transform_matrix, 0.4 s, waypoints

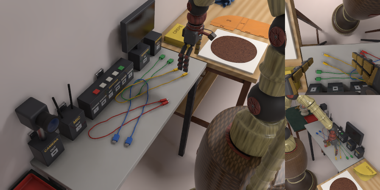R 400 -274 122, 0 0 -100, 0 100 0, 132. Base. Camera 49 683 910, 38 -60 -71, -85 -53 0
matrix: -1.000 0.000 0.000 0.400 0.000 1.000 0.001 -0.274 0.000 0.001 -1.000 0.122; gripper: 0.132
base: 0.000 0.000 0.000

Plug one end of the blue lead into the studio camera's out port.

matrix: -0.904 -0.411 0.117 0.412 -0.407 0.911 0.063 -0.165 -0.133 0.010 -0.991 0.110; gripper: 0.092
